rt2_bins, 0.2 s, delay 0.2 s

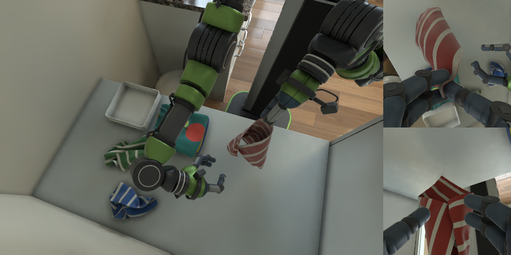R 590 -118 197, -61 36 -71, -47 -88 -5, 38, tips 0 -28 145, 12 27 147, -12 27 147. L 449 -47 362, 24 -17 -96, 94 -21 27, 0, tips 0 2 140, 12 -6 144, -12 -4 144. Base. Camera 709 -109 831, -32 -20 -93, -43 90 -5

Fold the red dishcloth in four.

0 127 128 129 128 128 128 182 128 130 128 128 126 128 128 126 128 128 128 128 128 128 128 255 128 128 128 128 128 128 128 128 128 128 128 128
